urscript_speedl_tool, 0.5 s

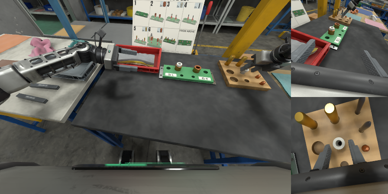R 532 327 405, 9 88 46, 98 0 -17, 42. L -50 266 392, 98 21 7, 7 0 -100, 110. Base. Head 0 55. Camera 1204, 0 82 57, 100 0 0

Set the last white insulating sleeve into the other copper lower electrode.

speedl(in_tool([-0.003, 0.000, 0.005, 0.00, 0.00, 0.00]), a=5) # right
rq_move(159) # right
speedl(in_tool([0.000, 0.000, 0.000, 0.00, 0.00, 0.00]), a=5) # left
rq_move(0) # left
set_base([0.000, 0.000, 0.000])
set_head([0.00, 0.00])
